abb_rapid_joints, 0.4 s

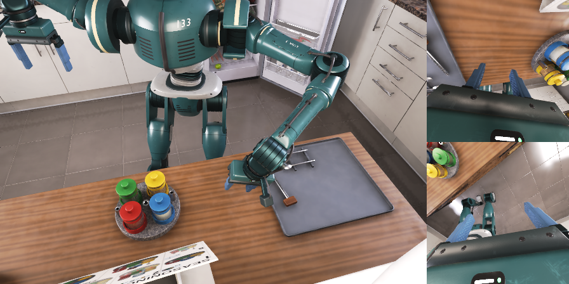R joints -4 120 34 123 -49 95 -135, 298 -292 376, 0 0 -100, 0 -100 0, 110. L joints 87 55 -98 90 109 -78 39, 459 259 113, -17 -31 -94, 18 -94 27, 54. Torso joints 405. Base. Camera 908 258 785, -67 -10 -73, -13 99 -2
T_ROB_R: MoveAbsJ [-3.6,120.0,34.1,122.9,-49.0,95.2,-134.8], vmax, fine, tool0;
T_ROB_R: g_MoveTo 110.0;
T_ROB_L: MoveAbsJ [86.8,55.5,-98.5,89.8,109.1,-77.7,39.4], vmax, fine, tool0;
T_ROB_L: g_MoveTo 53.8;
Set_torso [405.0];
Set_base [0.0,0.0,0.0];

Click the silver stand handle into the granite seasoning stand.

T_ROB_R: MoveAbsJ [-3.8,119.6,33.7,123.7,-49.7,94.6,-134.5], vmax, fine, tool0;
T_ROB_L: MoveAbsJ [83.0,56.2,-101.7,72.2,114.0,-89.3,32.3], vmax, fine, tool0;
Set_torso [410.4];
